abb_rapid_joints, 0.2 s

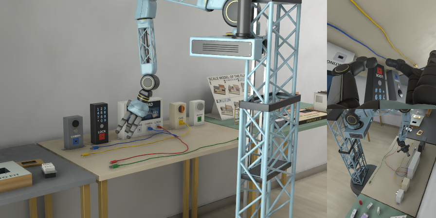R joints -5 72 4 117 -16 -30 -96, 604 145 74, 32 24 -92, -47 88 7, 20, tips 0 -23 158, 30 125 157, 0 21 160, -30 125 157. Torso joints 782. Base. Camera -912 1798 638, 60 -77 -20, -79 -62 1
MoveAbsJ [-5.3,71.6,4.4,116.9,-15.9,-29.8,-96.1], vmax, fine, tool0;
g_MoveTo 20.1;
Set_thumb [0.0,-22.8,157.6];
Set_index [30.3,124.5,157.0];
Set_middle [0.0,20.6,159.9];
Set_ring [-30.3,124.8,156.9];
Set_torso [782.4];
Set_base [0.0,0.0,0.0];

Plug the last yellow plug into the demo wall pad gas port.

MoveAbsJ [-7.0,71.8,6.2,113.9,-21.2,-26.0,-97.7], vmax, fine, tool0;
g_MoveTo 20.3;
Set_thumb [0.0,-22.9,158.0];
Set_index [30.3,124.8,156.7];
Set_middle [0.0,21.2,160.0];
Set_ring [-30.3,125.2,157.1];
Set_base [0.1,0.0,0.0];
